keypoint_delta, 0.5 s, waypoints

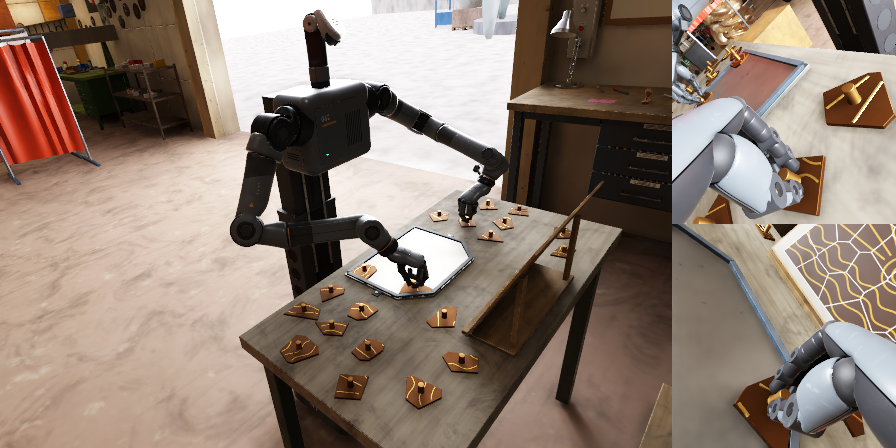R 153 768 1030, 6 100 -2, 98 -6 -16, 4, tips 17 35 123, 24 56 125, 6 55 124, -14 43 57. L 413 776 1410, -6 100 -4, 87 7 48, 8, tips 17 -30 124, 24 -54 126, 6 -55 125, -13 -40 66. Base. Camera 802, -5 47 88, 99 10 0

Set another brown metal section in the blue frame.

R502499499494501502505500500t500497500i500503500m500503500r500500500 L500501500493499496508500504t501485496i499509496m500506496r500500496 B500500500
